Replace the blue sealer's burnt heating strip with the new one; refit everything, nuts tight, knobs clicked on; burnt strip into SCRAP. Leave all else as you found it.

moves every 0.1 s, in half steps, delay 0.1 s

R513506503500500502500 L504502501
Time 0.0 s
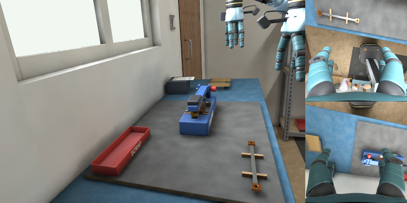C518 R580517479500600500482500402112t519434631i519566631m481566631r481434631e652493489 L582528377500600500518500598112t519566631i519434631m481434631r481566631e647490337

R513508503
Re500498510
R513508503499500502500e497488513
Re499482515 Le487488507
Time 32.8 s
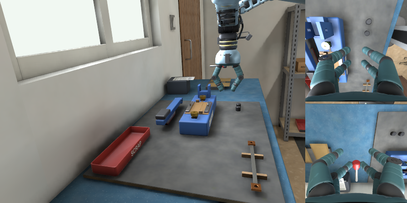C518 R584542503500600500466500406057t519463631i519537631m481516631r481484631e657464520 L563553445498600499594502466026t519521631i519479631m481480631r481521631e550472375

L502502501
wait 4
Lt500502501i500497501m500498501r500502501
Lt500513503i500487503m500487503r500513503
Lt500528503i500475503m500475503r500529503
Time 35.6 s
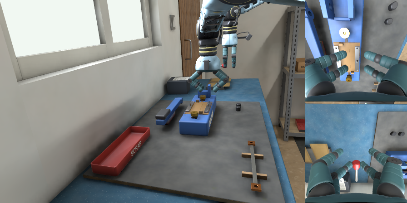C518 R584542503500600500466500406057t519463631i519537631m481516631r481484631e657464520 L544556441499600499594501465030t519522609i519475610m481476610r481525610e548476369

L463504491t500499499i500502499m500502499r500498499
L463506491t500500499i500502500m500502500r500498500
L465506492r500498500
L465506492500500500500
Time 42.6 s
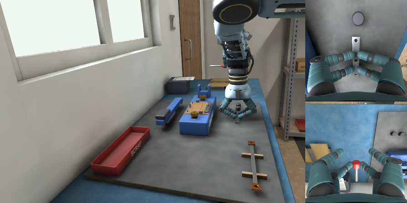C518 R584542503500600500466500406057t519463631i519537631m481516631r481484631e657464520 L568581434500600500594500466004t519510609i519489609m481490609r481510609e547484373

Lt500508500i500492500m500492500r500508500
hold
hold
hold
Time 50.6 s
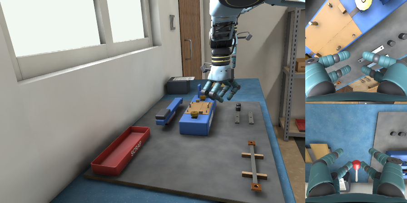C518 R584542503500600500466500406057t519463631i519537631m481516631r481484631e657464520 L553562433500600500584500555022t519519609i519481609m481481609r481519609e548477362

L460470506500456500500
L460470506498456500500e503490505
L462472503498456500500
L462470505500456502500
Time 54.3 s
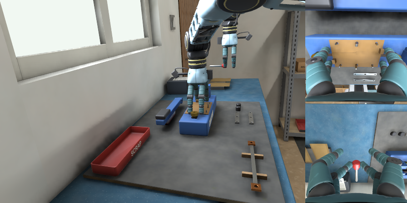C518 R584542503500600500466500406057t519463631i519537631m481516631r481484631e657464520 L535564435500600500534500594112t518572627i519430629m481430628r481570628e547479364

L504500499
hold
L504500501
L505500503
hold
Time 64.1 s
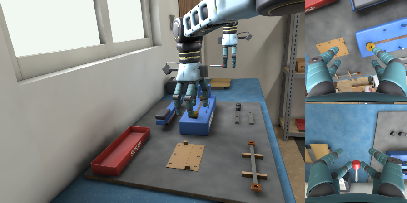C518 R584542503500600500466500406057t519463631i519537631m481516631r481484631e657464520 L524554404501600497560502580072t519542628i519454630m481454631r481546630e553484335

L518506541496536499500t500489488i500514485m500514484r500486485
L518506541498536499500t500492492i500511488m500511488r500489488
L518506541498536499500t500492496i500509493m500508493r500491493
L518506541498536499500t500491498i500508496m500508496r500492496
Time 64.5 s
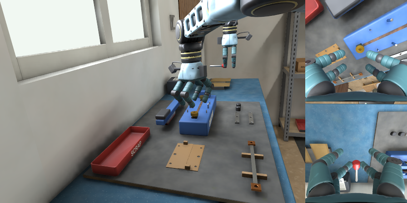C518 R584542503500600500466500406057t519463631i519537631m481516631r481484631e657464520 L527556411501600495576503564038t519526611i519472613m481472613r481528613e550484342

L518504541498536499500t500495500i500509498m500509498r500491498
L518504541498536499500t500498500i500501499m500501499r500499499e490496552
L518506541498536499500t500494498i500506496m500506496r500494496
L518506541498536499500t500498499i500503498m500503498r500497498
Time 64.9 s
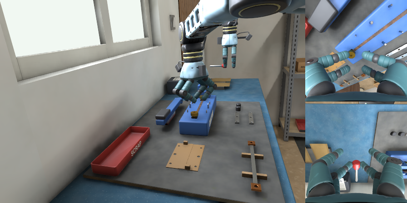C518 R584542503500600500466500406057t519463631i519537631m481516631r481484631e657464520 L530557419501600493589503546022t519518609i519480609m481480610r481520609e548483350

L518506541498536499500t500496497i500509496m500509496r500491496
L518506541498536499500t500500501i500501501m500501501r500499501
L518506541498536500500t500502502i500499502r500501502
L518506541496536501500m500498503
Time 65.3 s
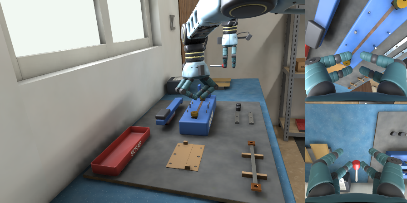C518 R584542503500600500466500406057t519463631i519537631m481516631r481484631e657464520 L532558426500600491597502525013t519514607i519485606m481485607r481514606e547483358

L518506541496536499500
L518506541498536499500t500501500
L518504541498536499500
L518504541498536499500
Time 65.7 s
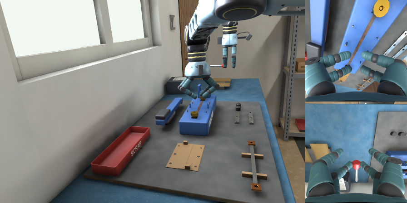C518 R584542503500600500466500406057t519463631i519537631m481516631r481484631e657464520 L534559433498599489600502503018t519517609i519483609m481483609r481517609e547484366

L518506541498538499500
L518506541498536499500
L518506539498536500500
L517506537498534500500
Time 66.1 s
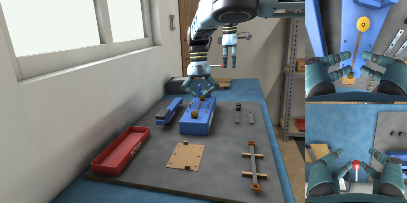C518 R584542503500600500466500406057t519463631i519537631m481516631r481484631e657464520 L537560440497599487598501481018t519517609i519483609m481483609r481517609e547485373

L512504526498524500500
L510502514
L505500505500504500500
hold
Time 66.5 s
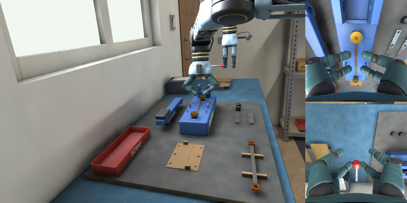C518 R584542503500600500466500406057t519463631i519537631m481516631r481484631e657464520 L539561445495599487594500466018t519517609i519483609m481483609r481517609e548485379

hold
L504510499
L503522497
L503532497
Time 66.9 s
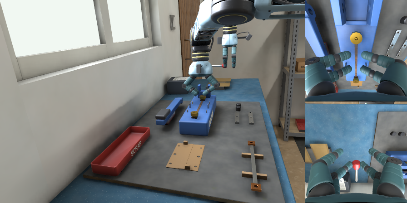C518 R584542503500600500466500406057t519463631i519537631m481516631r481484631e657464520 L539561446495599487594500465018t519517609i519483609m481483609r481517609e548486379

L503534497
L504524499
hold
hold
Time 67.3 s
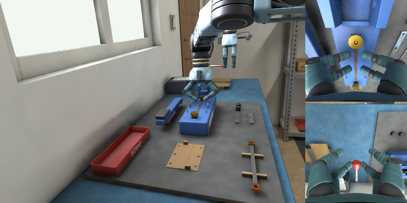C518 R584542503500600500466500406057t519463631i519537631m481516631r481484631e657464520 L539566445495599487594500466018t519517609i519483609m481483609r481517609e548488379

hold
L500500525
L502500551
L518500564e522508567
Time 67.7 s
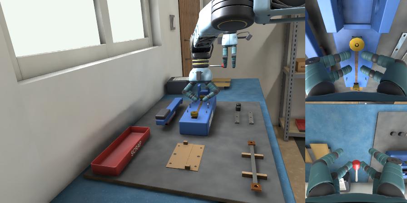C518 R584542503500600500466500406057t519463631i519537631m481516631r481484631e657464520 L538567447495599487594500466018t519517609i519483609m481483609r481517609e548488380

L538500555
L535498516t500495498
L522500472t500496498
L492498442t500499499
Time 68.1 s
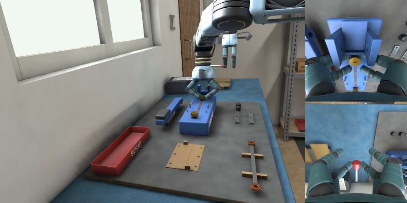C518 R584542504500600500466500406057t519463631i519537631m481516631r481484631e657464520 L543567454495599487594500465019t519517609i519483609m481483609r481517609e551489389

L472500443
L472500480t500501501i500507498
L484498529
L512500557i500502499
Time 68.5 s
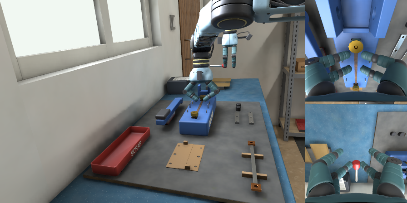C518 R584541503500600500466500406057t519463631i519537631m481516631r481484631e657464520 L539567448495599487594500466019t519517609i519482609m481483609r481517609e548488381

L536502553
L535502516t500495498
L522502472t500496497
L495498444t500499499
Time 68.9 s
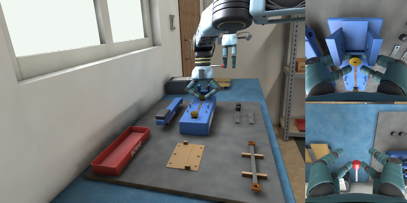C518 R584542504500600500466500406057t519463631i519537631m481516631r481484631e657464520 L543567454495599487594500465018t519518610i519483609m481483609r481517609e551489389

L474498443i500501500
L474500479
L484498527i500506498
L512500557i500502499
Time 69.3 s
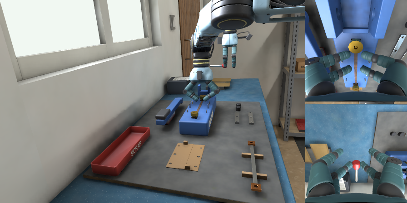C518 R584541503500600500466500406057t519463631i519537631m481516631r481484631e657464520 L539566449495599487594500466019t519517609i519483609m481483609r481517609e549488383

L534502554
L533502517t500495498
L522502472
L494498442t500499500
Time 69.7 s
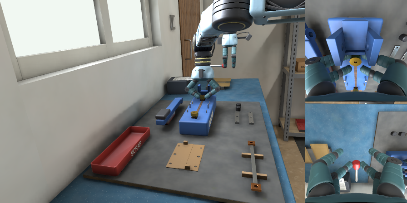C518 R584542504500600500466500406057t519463631i519537631m481516631r481484631e657464520 L543567454495599487594500465018t519517609i519483609m481483609r481517609e551489389

L474498443i500501500
L474500479
L486500528i500505498
L512500557i500502499
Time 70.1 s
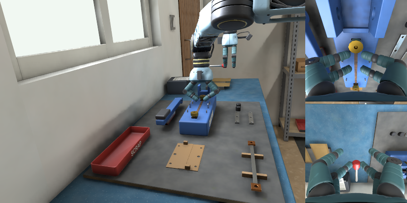C518 R584541503500600500466500406057t519463631i519537631m481516631r481484631e657464520 L539566447495599487594500466019t519517609i519482610m481483609r481517609e548488381

L534500556
L533500517e507500521
L522502470t500497498e493490479
L494500442
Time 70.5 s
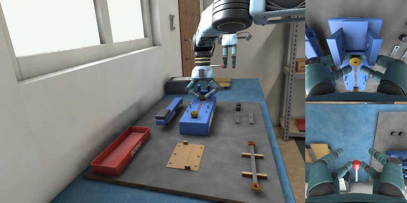C518 R584542504500600500466500406057t519463631i519537631m481516631r481484631e657464520 L543567454495599486594500465018t519517609i519483609m481483609r481517609e551489389

L474498443i500501500
L474500479i500507497
L484498529t500501501
L512500557i500502499
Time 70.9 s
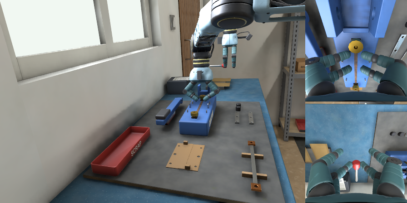C518 R584541503500600500466500406057t519463631i519537631m481516631r481484631e657464520 L539566447495599487594500466018t519517608i519482609m481483609r481517609e548487381

L534500556
L535502516t500495498i500499501
L522502470t500496498i500499500
L494498442t500499499
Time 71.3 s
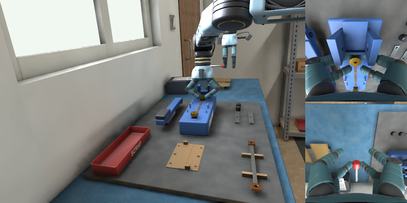C518 R584542504500600500466500406057t519463631i519537631m481516631r481484631e657464520 L543567454495599487594500465018t519518609i519483609m481483609r481517609e551489389

L474498443
L472500480i500507497
L484498529i500506498
L512500557i500502499
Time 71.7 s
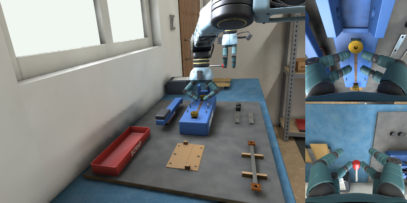C518 R584541503500600500466500406057t519463631i519537631m481516631r481484631e657464520 L539566448495599487594500466019t519517609i519482609m481483609r481517609e548488381

L536502553
L535502516i500499500
L522502472t500496499
L495498444t500499500
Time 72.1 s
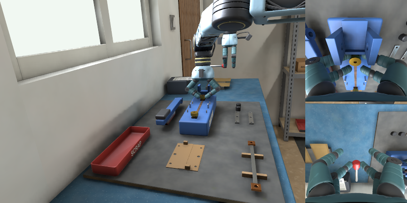C518 R584542504500600500466500406057t519463631i519537631m481516631r481484631e657464520 L543567454495599487594500465019t519518609i519483609m481483609r481517609e551489388

L474498443i500501500
L472500480i500507498
L484498527i500506498
L512500557i500502499
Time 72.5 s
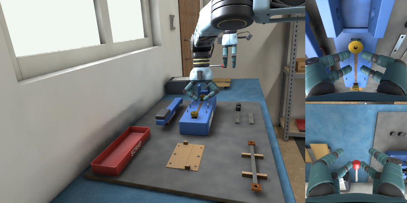C518 R584541503500600500466500406057t519463631i519537631m481516631r481484631e657464520 L539566448495599487594500466019t519517609i519482609m481483609r481517609e548488381

L536502555
L533502519e508502523
L522502472t500497498e493492479
L494498442
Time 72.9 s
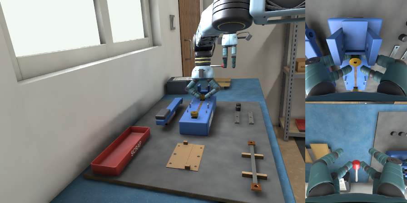C518 R584542504500600500466500406057t519463631i519537631m481516631r481484631e657464520 L543567454495599486594500465018t519517609i519483609m481483609r481517609e551489389

L475498438t500499500i500501500
L477500454t500500501
L487498479i500506498
L497500495i500502499
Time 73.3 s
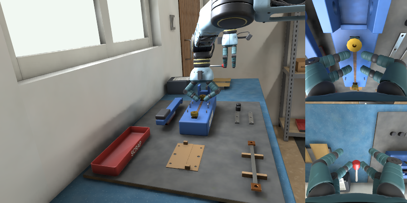C518 R584542503500600500466500406057t519463631i519537631m481516631r481484631e657464520 L539566445495599487594500466019t519517609i519482609m481483609r481517609e548487380

hold
hold
Li500499500
hold
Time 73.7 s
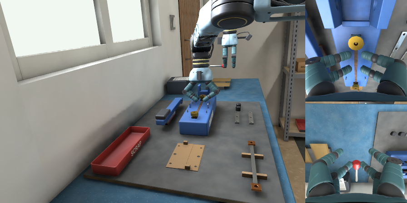C518 R584542503500600500466500406057t519463631i519537631m481516631r481484631e657464520 L539566445495599487594500466017t519517609i519483609m481483609r481517609e548487380

L501500514
L499500539
L508498558
L529498561
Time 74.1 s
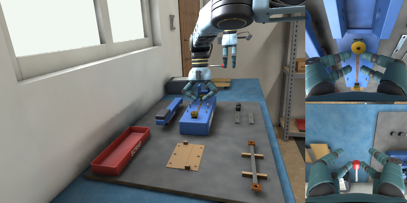C518 R584542503500600500466500406057t519463631i519537631m481516631r481484631e657464520 L538566449495599486594500465019t519518610i519483609m481483609r481517609e549488382

L538498538t500497498
L532502494t500495497
L508502455
L481498439
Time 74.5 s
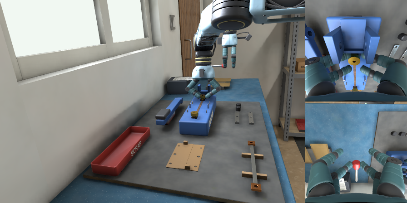C518 R584542504500600500466500406057t519463631i519537631m481516631r481484631e657464520 L543566453495599487594501465020t519517609i519482609m481483609r481517609e551488388

L471500458i500504499
L477500506i500507498
L497500546i500503499
L525500562
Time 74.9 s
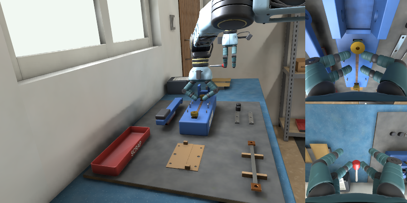C518 R584541503500600500466500406057t519463631i519537631m481516631r481484631e657464520 L538566449495599487594500466019t519517609i519483609m481483609r481517609e549488382

L539500540t500497499
L530502495t500495498
L509500453
L480498437t500499500e484490452
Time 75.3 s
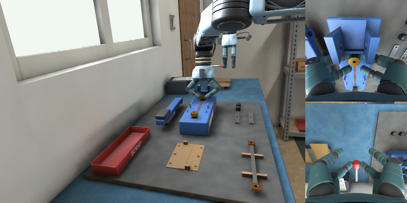C518 R584542504500600500466500406057t519463631i519537631m481516631r481484631e657464520 L543566454495599487594500465019t519517609i519482609m481483609r481517609e551489388

L471500458t500501500
L479498505i500507497
L499498546i500503499
L527502561i500501500
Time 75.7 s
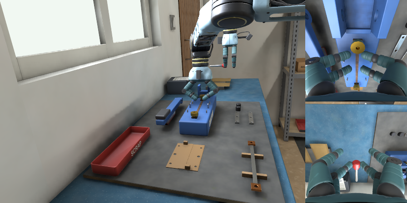C518 R584541503500600500466500406057t519463631i519537631m481516631r481484631e657464520 L538566449495599487594500466019t519518609i519483609m481483609r481517609e549487382

L536500539t500497499
L529502493t500495498i500499500
L507500453
L481498439
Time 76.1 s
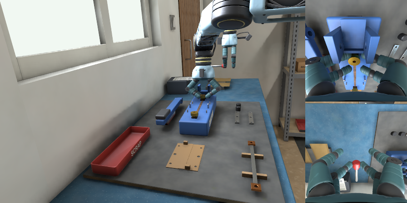C518 R584542504500600500466500406057t519463631i519537631m481516631r481484631e657464520 L543566453495599487594500465019t518517609i519482609m481483609r481517609e551488388

L471500458t500500501i500504499
L479500505i500507498
L499500546i500503499
L525500562
